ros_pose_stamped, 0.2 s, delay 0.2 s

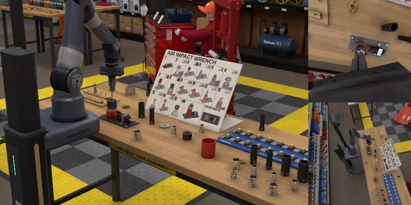R 372 60 153, -1 0 -100, 48 -88 0, 2. Base. Camera -1069 -1582 833, 69 65 -33, 69 -73 0
pose: {position: {x: 0.3725, y: 0.0595, z: 0.1534}, orientation: {x: -0.969, y: -0.248, z: 0.003, w: 0.000}}
gripper: {position: 0.0022}
base: {forward: 0.0000, left: 0.0000, turn_left: 0.000}

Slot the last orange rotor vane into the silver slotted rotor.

pose: {position: {x: 0.3730, y: 0.0603, z: 0.1424}, orientation: {x: -0.966, y: -0.260, z: 0.001, w: 0.001}}
gripper: {position: 0.0003}
